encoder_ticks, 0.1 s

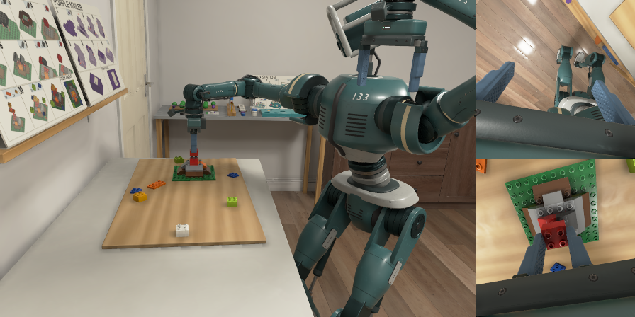R joints 69 92 -68 106 -89 90 43, 355 -488 917, 0 0 -100, -48 -88 0, 30. L joints 157 52 -113 99 134 -115 49, 325 273 1236, 0 0 -100, 0 -100 0, 110. Torso joints 345. Base. Camera 1038 750 1310, -56 -78 -29, -82 58 3
2828,3098,1271,3254,1032,3069,2534,30,3829,2642,765,3172,3578,739,2600,110,345,0,0,2048

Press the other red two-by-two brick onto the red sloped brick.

2823,3107,1267,3251,1032,3062,2529,17,3830,2642,765,3172,3578,739,2600,110,345,0,0,2048
